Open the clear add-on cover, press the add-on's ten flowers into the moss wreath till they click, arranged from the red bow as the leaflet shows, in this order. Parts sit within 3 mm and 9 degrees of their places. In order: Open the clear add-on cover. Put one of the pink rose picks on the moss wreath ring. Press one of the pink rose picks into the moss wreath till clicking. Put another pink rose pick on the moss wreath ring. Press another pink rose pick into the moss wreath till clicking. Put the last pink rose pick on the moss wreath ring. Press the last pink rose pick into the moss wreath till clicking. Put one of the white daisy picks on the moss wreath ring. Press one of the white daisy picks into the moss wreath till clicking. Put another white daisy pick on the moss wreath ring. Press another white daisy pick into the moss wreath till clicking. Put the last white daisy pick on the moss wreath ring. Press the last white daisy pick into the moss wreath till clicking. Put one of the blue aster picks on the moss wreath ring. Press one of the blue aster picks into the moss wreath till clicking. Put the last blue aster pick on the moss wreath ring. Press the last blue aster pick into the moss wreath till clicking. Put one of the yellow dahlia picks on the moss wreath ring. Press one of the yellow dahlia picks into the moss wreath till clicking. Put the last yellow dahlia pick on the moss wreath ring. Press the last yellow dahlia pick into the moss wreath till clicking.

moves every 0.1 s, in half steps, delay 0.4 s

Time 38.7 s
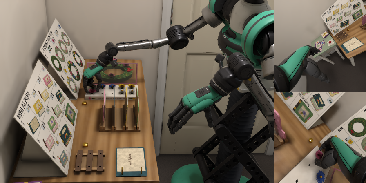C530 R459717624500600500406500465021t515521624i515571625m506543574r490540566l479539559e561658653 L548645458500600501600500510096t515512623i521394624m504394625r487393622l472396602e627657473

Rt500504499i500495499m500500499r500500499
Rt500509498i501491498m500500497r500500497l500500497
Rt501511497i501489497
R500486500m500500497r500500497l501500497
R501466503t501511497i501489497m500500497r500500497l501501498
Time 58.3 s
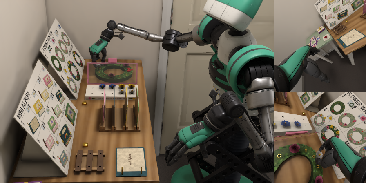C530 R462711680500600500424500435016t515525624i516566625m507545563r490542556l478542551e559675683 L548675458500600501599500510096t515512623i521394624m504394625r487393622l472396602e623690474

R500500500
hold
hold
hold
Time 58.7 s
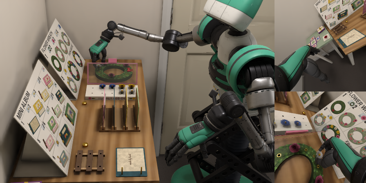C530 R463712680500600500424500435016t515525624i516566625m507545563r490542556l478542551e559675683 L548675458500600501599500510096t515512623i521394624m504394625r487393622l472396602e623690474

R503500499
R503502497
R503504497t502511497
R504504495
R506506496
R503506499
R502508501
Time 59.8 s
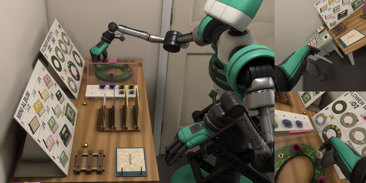C530 R464713679500600500424500435016t516525624i516566625m507545563r490542556l478542551e561676684 L548675458500600501599500510096t515512623i521394624m504394625r487393622l472396602e623690474

R500510500
R500512500
R500512500
R500510500
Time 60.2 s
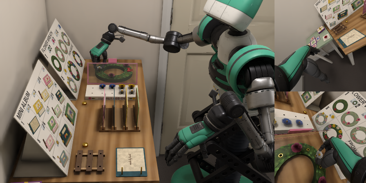C530 R464715679500600500424500435016t516525624i516566625m507545563r490542556l478542551e561677683 L548675458500600501599500510096t515512623i521394624m504394625r487393622l472396602e623690474

hold
hold
R500500500t501508499i501492498
R500496500t500503500i500497500
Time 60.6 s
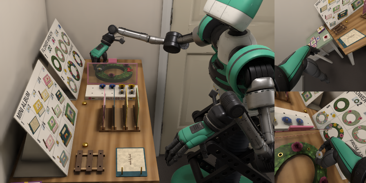C530 R463717679500600500424500435016t516525624i516566625m507545563r490542556l478542551e561678683 L548675458500600501599500510096t515512623i521394624m504394625r487393622l472396602e623690474

Rt500499500i500501500
R500494500i500501500
R500486500t500498500i500502500
R500476500t500498500i500502500
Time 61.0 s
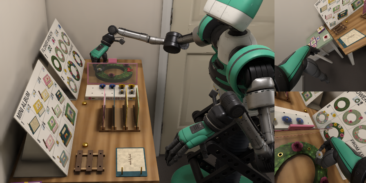C530 R463717679500600500424500435016t516525624i516566625m507545563r490542556l478542551e561678683 L548675458500600501599500510096t515512623i521394624m504394625r487393622l472396602e623690474

R493474495t500495500i500506500m500500502r500499501l500499501
R488480488t500496500m500499506r500497503l500500503
R478490480i500505500m500500506r500498506l500499504
R474496478m500500506l501497504
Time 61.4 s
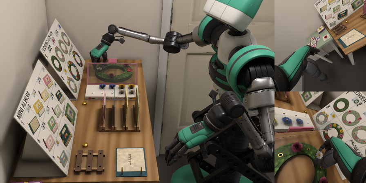C530 R463715679500600500424500435019t516523624i515569625m507545563r490542556l478542551e561677683 L548675458500600501599500510096t515512623i521394624m504394625r487393622l472396602e623690474

R477504482m500500505r500500503l501498505
R488512488m500499505r500500502
R496518494r500500502
R498520499r500500502l500500502
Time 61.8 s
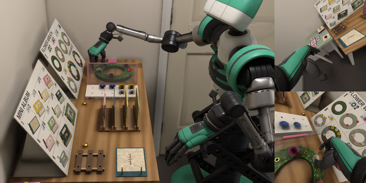C530 R460712677500600500424500435026t516519624i515575625m507544569r490540560l478541554e558676682 L548675458500600501599500510096t515512623i521394624m504394625r487393622l472396602e623690474

R500524500t499501500r500500502
R500526500r500500502
R499528502
hold
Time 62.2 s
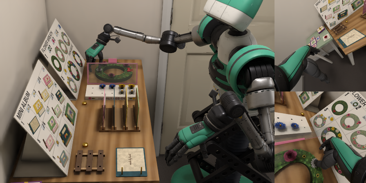C530 R458714674500600500424500435027t516518624i515575625m507543574r490540564l479539558e555675679 L548675458500600501600500510096t515512623i521394624m504394625r487393622l472396602e623690474

Rt499502501
hold
Rt498502501
R501506503t498496501i500506500
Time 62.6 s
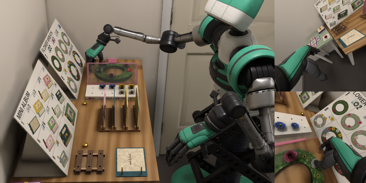C530 R458714674500600501424501435027t516517624i515575625m507543574r490540566l478539560e555675678 L548675458499600501599500510096t515512623i521394624m504394625r487393622l472396602e623690474

R501470503t498495500
R504430500499500502500t499494500
R512398492e504476526
R525396476t501499500
R538408457t501500500
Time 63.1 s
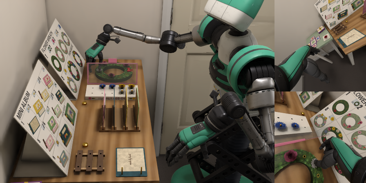C530 R458714674501600501424502435029t515517625i515578625m507543574r490540566l478539560e555675678 L548676458500600501599500510096t515512623i521394624m504394625r487393622l472396602e623690474

R547430440
R558454425
R564476414
R569494410
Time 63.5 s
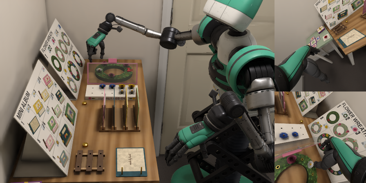C530 R461695671500600501424501435035t514512625i515581625m507543574r490540566l478539560e556671683 L548675458500600501599500510096t515512623i521394624m504394625r487393622l472396602e623690473

R569512410496500498500
R566526411
R564538414
R560548419
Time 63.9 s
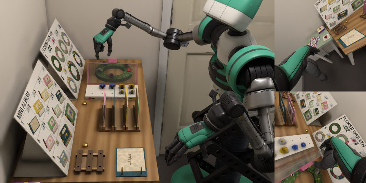C530 R472687655499600501424500435035t515512625i515581625m507543574r490540566l478539560e561674686 L548675458500600501599500510096t515512623i521394624m504394625r487393622l472396602e623690473

R556560428
R551572437
R540574452
R527564468
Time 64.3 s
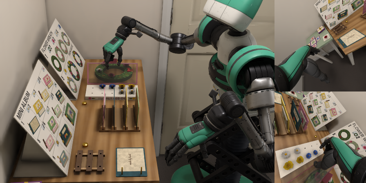C530 R485692638500600500424500435035t515512625i515581625m507543574r490540566l478539560e568680687 L548675458500600501599500510096t515512623i521394624m504394625r487393622l472396602e623690473

R514544482
R508522492
hold
hold
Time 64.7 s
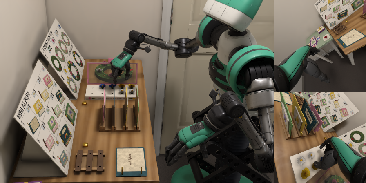C530 R494706626500600500424500435035t515512625i515581625m507543574r490540566l478539560e575687687 L548675458500600501599500510096t515512623i521394624m504394625r487393622l472396602e623690473

hold
hold
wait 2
R500514500t500505500i499495500
R498528499
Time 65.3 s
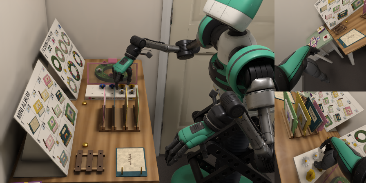C530 R496710624500600500424500435035t515512625i515581625m507543574r490540566l478539560e578689686 L548675458500600501599500510096t515512623i521394624m504394625r487393622l472396602e623690473

R500534500i500495500
R500528500t500504500i500495500
R500520500t500504500i500494500
R500512500t500504500i500495500
R500504500t500505500i500494500
Rt500505500i500494500
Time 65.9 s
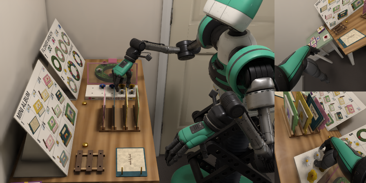C530 R495715624500600500424500435029t515517625i515576625m507543574r490540566l478539560e579690686 L548675458500600501599500510096t515512623i521394624m504394625r487393622l472396602e623690474

Rt500506500i500494500
Rt500502500i500499500
Rt500505499i501495499
Rt501509497i502490497m500500497r500501498l500500498
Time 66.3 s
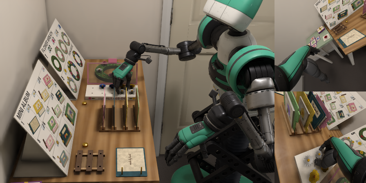C530 R496718624500600500424500435021t515521625i515570626m507543574r490540566l478539560e580690686 L548675458500600501599500510096t515512623i521394624m504394625r487393622l472396602e623690474

Rt501512497i502487497r500500497l501500497
Rm500500497
Ri501488497m500500497r500500497l501501497
R502488501m500500497r500500497
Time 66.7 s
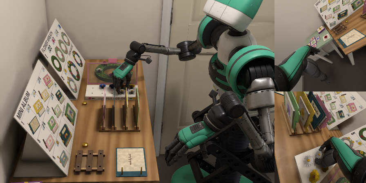C530 R496718624500600500424500435017t515524625i515568626m507543574r490540566l478539560e580690686 L548675458500600501599500510096t515512623i521394624m504394625r487393622l472396602e623690473

R500466504m500500497l500500498
R500440515m500500497r500500497l500500498
R501422529500502500500
R501412544500504500500m500500497r500501497l500501498
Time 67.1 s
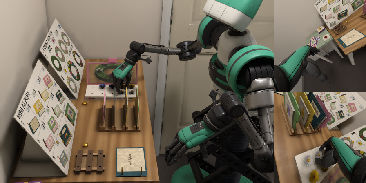C530 R495718624500600500424500435016t515524624i515567626m507543571r490540563l479540557e580690686 L548675458500600501599500510096t515512623i521394624m504394625r487393622l472396602e623690473

R503410555500506500500
R505414565500508500500m500500497l500501498
R507424577500508500500m500501498r499501499
R507440587500508500500
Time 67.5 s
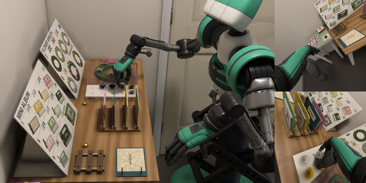C530 R496707627500600500424500435016t515524624i515566625m507544567r490540559l479540554e578687688 L548675458500600501599500510096t515512623i521394624m504394625r487393622l472396602e623690473

R508460599501508498500e532478527
R508488603501508498500m500501499r500501499l500501499e540492519
R508514605501508498500
R507544596500508500500
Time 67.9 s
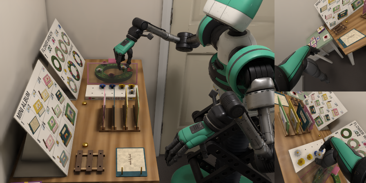C530 R496690640499600500421499439016t515524624i515566625m507544564r490541557l478541552e579680694 L548675458500600501599500510096t515512623i521394624m504394625r487393622l472396602e623690474

R505564585500508500500
R504582567501506498500
R504592547501506498500
R504588528
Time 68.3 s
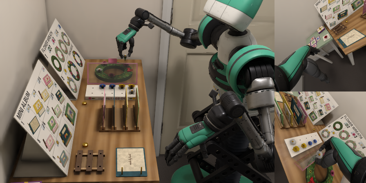C530 R498686660499600500417499444017t515524624i515566625m507545563r490542556l478542551e587678698 L548675458500600501599500510096t515512623i521394624m504394625r487393622l472396602e623690474

R503574512502504501500
R501548503
R501522498
hold
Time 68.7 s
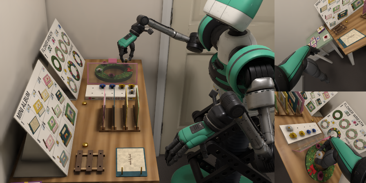C530 R499701674500600499415499447017t515524624i515566625m507545562r490542556l478542551e596684697 L548675458500600501599500510096t515512623i521394624m504394625r487393622l472396602e623690474

hold
hold
hold
hold
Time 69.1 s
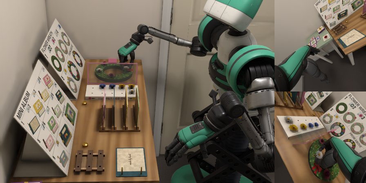C530 R500712675499600500414499449017t515524624i515566625m507545562r490542556l478542551e599687694 L548675458500600501599500510096t515512623i521394624m504394625r487393622l472396602e623690474

hold
R500500500
R501502498
R502504494
R503504493
R502504494
R503506499
R502508501
R500508500
